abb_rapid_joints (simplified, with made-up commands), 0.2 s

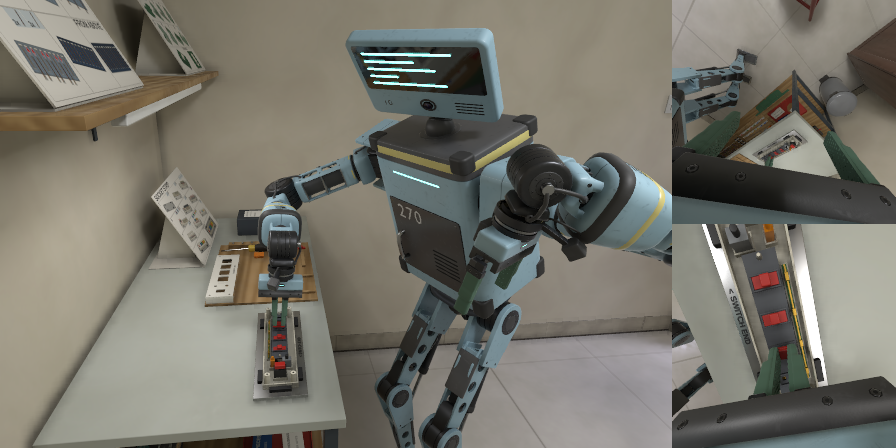R joints 83 35 -84 104 -118 80 4, 462 -127 58, 11 8 -99, 91 -42 7, 11. L joints 10 94 34 119 116 -99 -44, 340 401 363, 5 -25 -97, 98 18 0, 110. Torso joints 463. Base. Camera 881 819 715, -50 -79 -35, -85 52 2
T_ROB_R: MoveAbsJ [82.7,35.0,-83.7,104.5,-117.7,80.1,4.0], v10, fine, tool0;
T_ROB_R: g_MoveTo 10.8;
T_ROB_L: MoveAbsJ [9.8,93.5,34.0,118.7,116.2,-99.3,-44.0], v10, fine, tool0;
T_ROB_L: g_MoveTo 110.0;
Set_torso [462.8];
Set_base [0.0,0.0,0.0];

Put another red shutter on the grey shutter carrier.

T_ROB_R: MoveAbsJ [82.3,34.9,-84.0,104.1,-118.3,79.5,3.5], v30, fine, tool0;
T_ROB_R: g_MoveTo 0.0;
Set_base [0.1,0.1,0.0];
